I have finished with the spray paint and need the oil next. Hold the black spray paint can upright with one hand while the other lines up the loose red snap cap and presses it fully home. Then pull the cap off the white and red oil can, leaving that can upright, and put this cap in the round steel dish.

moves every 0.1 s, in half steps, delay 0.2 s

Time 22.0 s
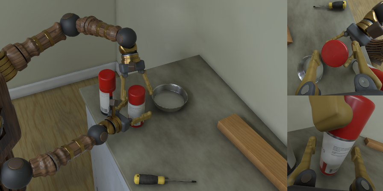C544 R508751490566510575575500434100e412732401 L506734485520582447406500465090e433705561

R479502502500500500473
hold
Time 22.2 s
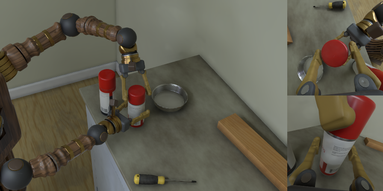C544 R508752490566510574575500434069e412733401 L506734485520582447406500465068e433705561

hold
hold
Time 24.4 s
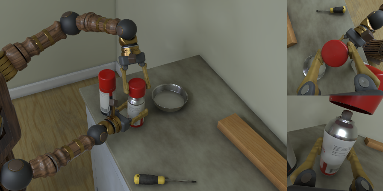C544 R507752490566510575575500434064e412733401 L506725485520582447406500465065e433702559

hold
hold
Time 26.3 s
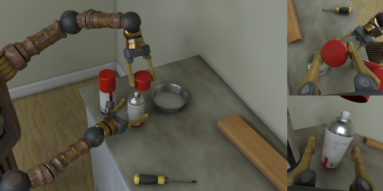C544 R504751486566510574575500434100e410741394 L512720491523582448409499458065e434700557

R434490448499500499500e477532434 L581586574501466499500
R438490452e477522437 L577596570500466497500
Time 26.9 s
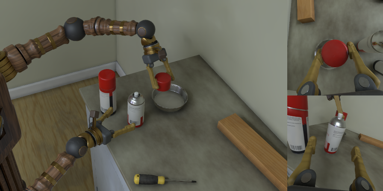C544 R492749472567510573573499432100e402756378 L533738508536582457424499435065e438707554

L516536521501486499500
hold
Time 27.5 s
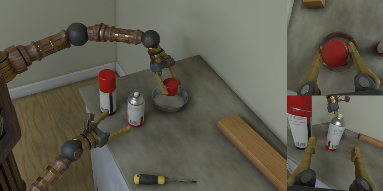C544 R489749469567510573574499433100e401757375 L541750515542583463434500425065e440710552

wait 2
R492502506
hold
R493502507
hold
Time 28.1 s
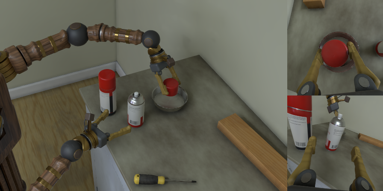C544 R489749469567510574574499433100e401757374 L541750515542583463434500425065e440710552

R492500506
hold
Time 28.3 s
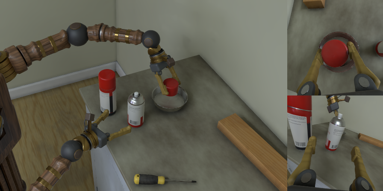C544 R489749469567510574574499433100e401757375 L541750515542583463434500425065e440710552

hold
L492504500
L493510499
L493524499499500499500
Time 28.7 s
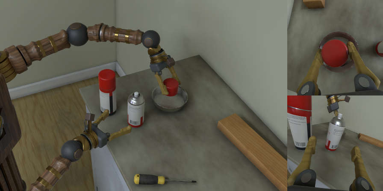C544 R489749469567510574574499433100e401757375 L541750515542583463434500425065e440710552

L494536500
L493546502
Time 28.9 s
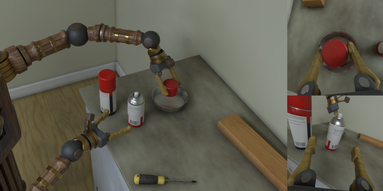C544 R489749469567510574574499433100e401757375 L541751515542583463434500425065e440711552

L493550502
L492544500
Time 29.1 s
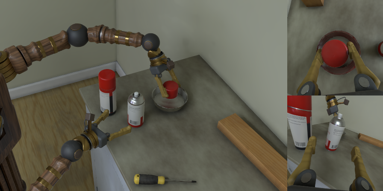C544 R489749469567510574574499433100e401757375 L541755515542582462434500425065e440712553

L492536500
L492522500
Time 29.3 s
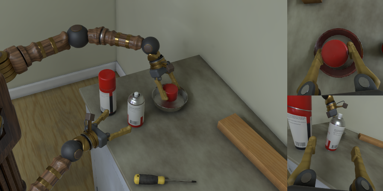C544 R489749469567510574574499433100e401757375 L541759515543582462434499425065e440713553

L492512500
hold
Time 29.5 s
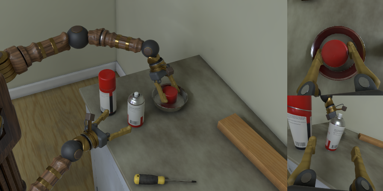C544 R489749469567510574574499433100e401757375 L541762515543582462434500425065e440715553

hold
hold
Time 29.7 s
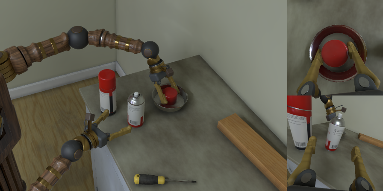C544 R489749469567510574574499433100e401757375 L541763515543582462434500425065e440715553

L493498502500500500516
hold
hold
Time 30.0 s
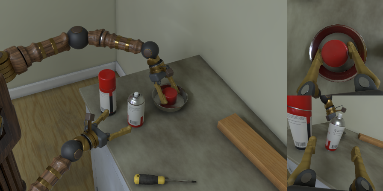C544 R489749469567510574574499433100e401757375 L541763515543582462434500425065e440715553

L493498499
L492494500
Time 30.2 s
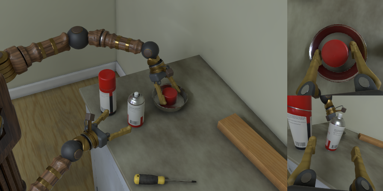C544 R489749469567510574574499433100e401757375 L541763515542582462434499425081e440715553

L490486502
L487470505
L485450507
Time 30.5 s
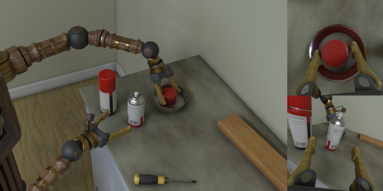C544 R489749469567510574574499433100e401757375 L541763515542582462434499425081e440715553

L480430512500500500503e515486473
L475408518e511476477
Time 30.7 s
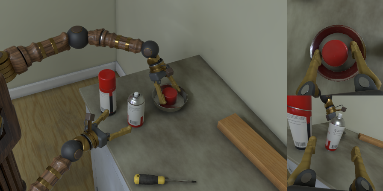C544 R489749469567510574574499433100e401757375 L541762515543582462434499425081e439715554

L467392523500500500508e505470483
L461378529e504462484
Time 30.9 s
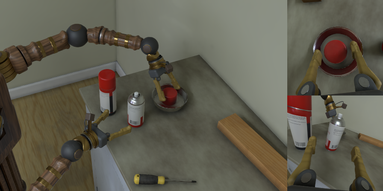C544 R489749469567510574574499433100e401757375 L540757516543582462434499425084e439713555

L458378532500498500506e504464484
L458384532e505462480
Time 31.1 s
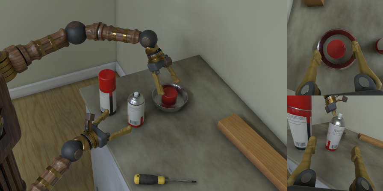C544 R489749470567510574574499433100e401757375 L538749517543582462434499425092e437710556

L464406526
L472430520
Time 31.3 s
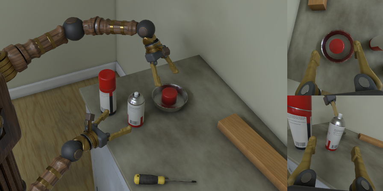C544 R489749469567510574574499433100e401757375 L535739520543582462434499425098e435707558

L479456513
hold
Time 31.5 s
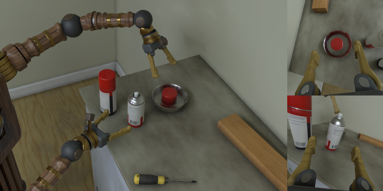C544 R489749470567510574574499433100e401757375 L533730522543582462435499424098e433704559

hold
hold
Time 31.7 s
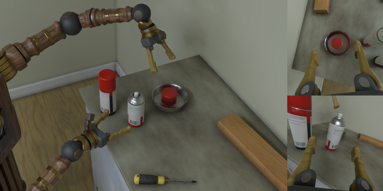C544 R489749469567510574574499433100e401757375 L531726523543582462435499424098e433703560

hold
hold
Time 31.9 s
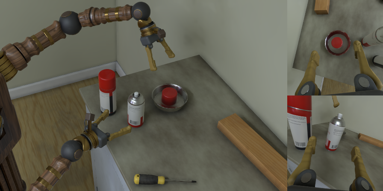C544 R489749469567510574574499433100e401757375 L531725524543582462435499424098e432702560

hold
L496498499
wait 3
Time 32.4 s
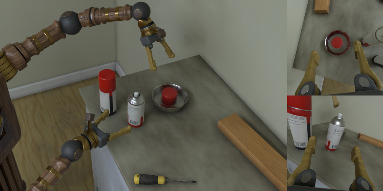C544 R489749469567510574574499433100e401757375 L531725524543582462435499424098e433702560

hold
hold
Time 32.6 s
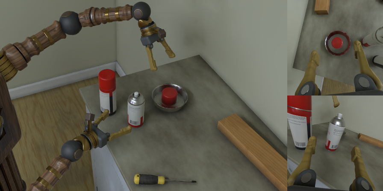C544 R489749469567510574574499433100e401757375 L531725524543582462435499424098e433702559

hold
hold
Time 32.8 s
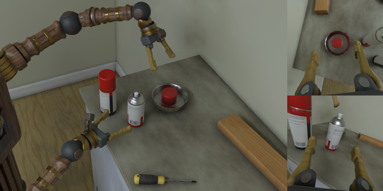C544 R489749469567510574574499433100e401757375 L531725524543582462435499424098e433702559

hold
hold
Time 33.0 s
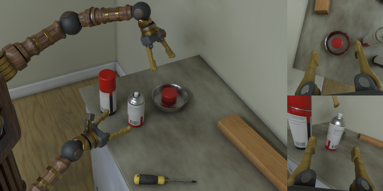C544 R489749469567510574574499433100e401757375 L531725524543582462435499424098e433702559

hold
hold
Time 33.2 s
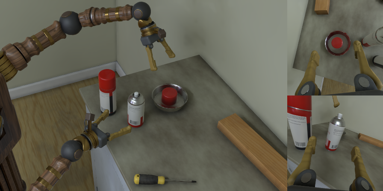C544 R489749469567510574574499433100e401757375 L531725524543582462435499424098e433702559

done
